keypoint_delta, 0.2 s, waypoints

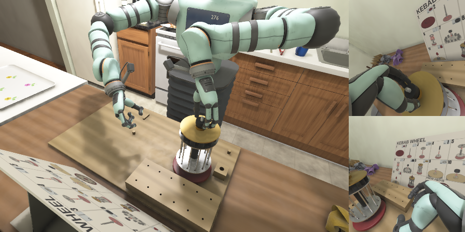R -82 392 455, 77 62 -13, -25 11 -96, 26, tips 13 13 91, 14 66 92, 5 37 62. L 98 320 391, 0 100 0, -43 0 90, 36, tips 12 -15 104, 18 -63 106, 4 -63 105. Base. Camera 541, 5 62 78, 100 -7 0

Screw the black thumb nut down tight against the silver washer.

R502499499499500505497501497t500499500i500500500m500500499 L501500499503500497500500505t500500500i500500500m500500500 B500500500
